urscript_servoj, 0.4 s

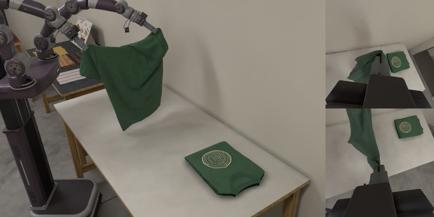R joints -10 -13 -1 128 1 31 -20, 404 -126 606, 56 11 -82, 43 -89 17, 3. L joints -7 39 8 53 -4 27 24, 745 107 608, 79 -7 -61, 12 -96 26, 3. Torso joints 929. Base. Camera 913 -1685 1137, -7 86 -50, 100 5 -6
servoj([-0.1739, -0.2296, -0.0117, 2.2335, 0.0239, 0.5439, -0.3422]) # right
rq_move(246) # right
servoj([-0.1300, 0.6759, 0.1423, 0.9319, -0.0777, 0.4738, 0.4270]) # left
rq_move(247) # left
set_torso([0.929])
set_base([0.000, 0.000, 0.0000])

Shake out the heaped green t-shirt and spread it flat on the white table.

servoj([-0.0645, -0.2515, -0.0572, 2.1542, 0.0811, 0.5616, -0.4244]) # right
rq_move(240) # right
servoj([-0.1696, 0.7652, 0.0550, 0.7706, -0.0891, 0.5168, 0.4461]) # left
rq_move(248) # left
set_base([0.000, 0.000, 0.0002])
